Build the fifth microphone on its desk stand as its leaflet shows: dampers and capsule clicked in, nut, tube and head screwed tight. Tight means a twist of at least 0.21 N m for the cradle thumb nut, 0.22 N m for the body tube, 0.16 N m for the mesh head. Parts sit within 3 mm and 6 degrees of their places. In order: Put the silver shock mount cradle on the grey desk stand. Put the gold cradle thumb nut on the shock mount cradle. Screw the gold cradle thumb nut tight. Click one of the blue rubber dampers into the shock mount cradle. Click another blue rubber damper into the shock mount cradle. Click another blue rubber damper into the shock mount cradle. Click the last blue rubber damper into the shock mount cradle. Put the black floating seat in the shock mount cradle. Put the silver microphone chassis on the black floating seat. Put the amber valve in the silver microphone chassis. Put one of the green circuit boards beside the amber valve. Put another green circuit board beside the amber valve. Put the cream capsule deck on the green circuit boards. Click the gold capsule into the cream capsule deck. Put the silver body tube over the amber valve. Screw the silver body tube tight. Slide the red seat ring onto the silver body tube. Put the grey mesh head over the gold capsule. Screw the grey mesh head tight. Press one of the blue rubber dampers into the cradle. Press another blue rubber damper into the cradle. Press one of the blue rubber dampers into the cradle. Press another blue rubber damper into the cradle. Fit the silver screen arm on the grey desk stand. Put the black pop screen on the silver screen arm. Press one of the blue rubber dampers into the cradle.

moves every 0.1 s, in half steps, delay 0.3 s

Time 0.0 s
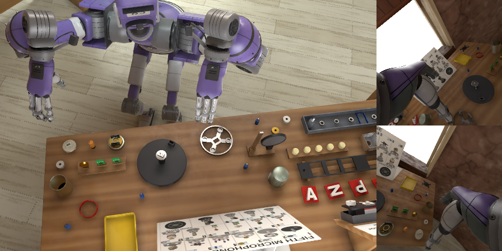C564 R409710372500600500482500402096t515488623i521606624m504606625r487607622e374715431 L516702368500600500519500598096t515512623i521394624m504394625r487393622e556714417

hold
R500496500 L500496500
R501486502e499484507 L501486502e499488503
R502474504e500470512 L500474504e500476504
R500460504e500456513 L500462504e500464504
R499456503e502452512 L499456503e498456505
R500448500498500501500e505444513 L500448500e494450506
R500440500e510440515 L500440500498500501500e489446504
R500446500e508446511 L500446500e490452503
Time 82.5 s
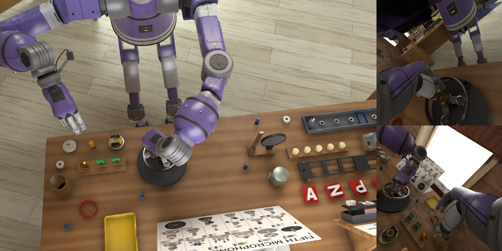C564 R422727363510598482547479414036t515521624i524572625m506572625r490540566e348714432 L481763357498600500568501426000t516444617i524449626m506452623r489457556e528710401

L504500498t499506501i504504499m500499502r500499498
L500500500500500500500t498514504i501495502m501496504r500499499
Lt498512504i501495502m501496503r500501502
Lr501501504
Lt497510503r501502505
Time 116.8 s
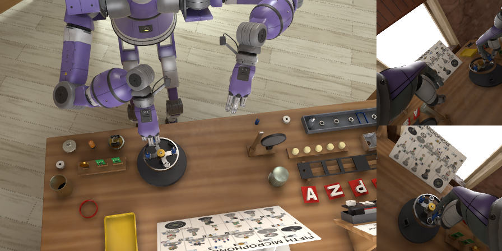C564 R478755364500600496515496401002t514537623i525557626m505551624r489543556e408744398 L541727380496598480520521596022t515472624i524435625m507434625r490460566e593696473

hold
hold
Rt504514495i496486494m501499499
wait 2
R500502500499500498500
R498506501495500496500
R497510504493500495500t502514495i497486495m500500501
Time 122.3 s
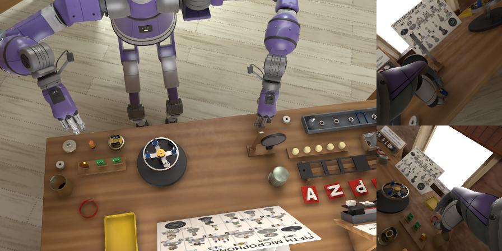C564 R422727362510598482547479414022t515528624i524565625m506565625r490540566e351721430 L575780396499600497511503599026t515474624i524433625m507433625r490460566e592705489

L500500500
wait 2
Lt500496500i500505500m500505500
hold
Lt500496500i500505500m500505500
Lt500497500i500505500m500505500
Lt500497500i500505500m500505500
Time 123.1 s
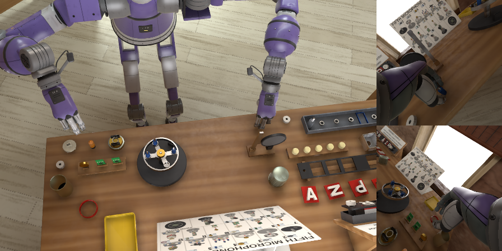C564 R422727362510598482547479414022t515528624i524565625m506565625r490540566e351721430 L575781396499600497511503599022t515472624i524435625m507435625r490460566e592705488

Lt500497500i500505500m500505500
Lt500497500i500505500m500505500
Lt500496500i500506500m500505500
Lt500501500i500501500m500505500
Lt500497499i499503499m500502499
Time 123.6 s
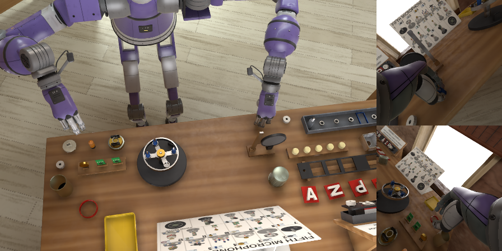C564 R422727362510598482547479414022t515528624i524565625m506565625r490540566e351721430 L575781396499600497511503599009t515467624i524442626m507443625r490460566e592705488

Lt501490497i498505498m499503498r500500499
Lt501486495i498507497m499504497r500500497
L500492500t501487496
L500476500m500505498r500500497
L489456492i499508498r500500497
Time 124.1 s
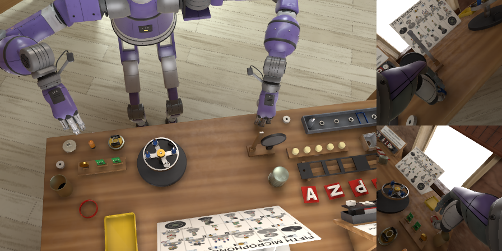C564 R422727362510598482547479414022t515528624i524565625m506565625r490540566e351721430 L575781396499600497511503599006t515466624i524444626m506446625r490459565e592705489

L469440481500502500500
L442436465500504500500r500500497
L416444450502508499500
L398458439502510499500i498507497r500499497
L395470437500510500500e501482397
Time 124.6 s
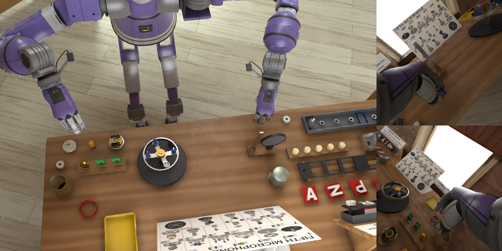C564 R422727362510598482547479414022t515528624i524565625m506565625r490540566e351721430 L571771393499600497512504599005t515466624i524445626m506446625r490459560e592704489

L391476434498510501500r500499498e492474388
L393478438499510498500r500499499
L390480437500510500500t502489497
R500498500 L389478435500510500500r500499499
L391478434498510501500e449480386
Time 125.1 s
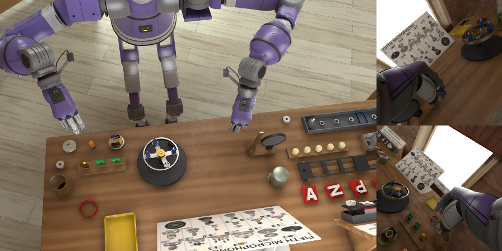C564 R422727362510598482546479414022t515528624i524565625m506565625r490540566e351721430 L545762378499600497520503598005t514466624i524445626m506446625r490458557e592700467

L390480437498510501500e442478393
L392478436498510501500t502487496i498508497
L390480437500510500500t502486496m499506497
L393482438500510500500t502484495i498509496
L397488440497508499500i498510496m499507496e418492421
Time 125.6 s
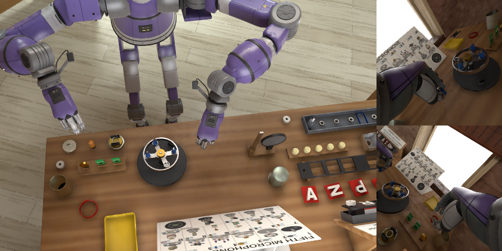C564 R422727362510598482546479414022t515528624i524565625m506565625r490540566e351720430 L514756359499600497530503595005t515466624i524445626m506446625r490457556e578694432

L417498452497506499500e428496439
L443510467i497511496m500505497e452504462
L471514480e472512479
L491510491e492508493
Lt502488496m500503499e496500497
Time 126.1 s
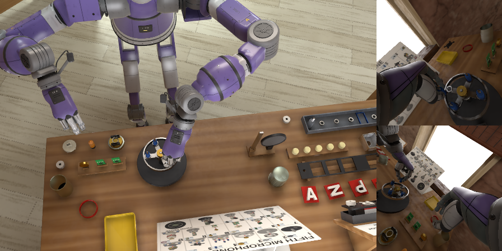C564 R422727362510598482546479414022t515528624i524565625m506565625r490540566e351721430 L492754346500600497536502593003t515464624i525444626m505448624r490457556e562693416

Lt502491497i497510496m500502499
hold
hold
Lt501490497
hold
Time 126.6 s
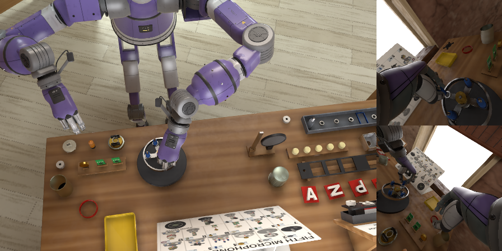C564 R422727362510598482547479414022t515528624i524565625m506565625r490540566e351721429 L489755344500600497536503593004t515465624i524444626m506448624r490457556e558694413

hold
L500502500501500502500
L500508500500500504500
L500512500501500506500m501501500
L500512500501500506500
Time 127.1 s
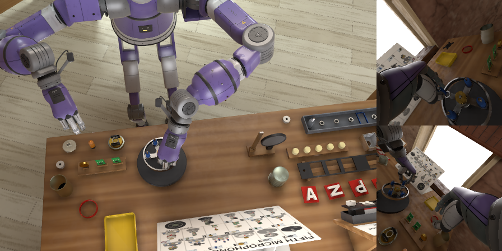C564 R422727362510598482547479414022t515528624i524565625m506565625r490540566e351721430 L489756344499600497536503593004t515465624i524444626m506448624r490457556e558694413

L500512500
L500512500
L500512500
L500512500
L500512500
